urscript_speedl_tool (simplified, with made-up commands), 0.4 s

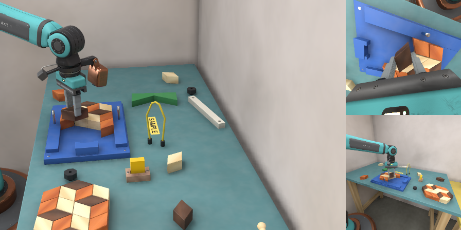R -316 658 1376, 0 100 0, -63 0 78, 41. Base. Camera 757, 0 44 90, 100 0 0

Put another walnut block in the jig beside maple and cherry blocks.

speedl(in_tool([0.000, 0.003, 0.095, 0.00, 0.00, 0.00]), a=5)
rq_move(187)
set_base([0.000, 0.000, 0.000])
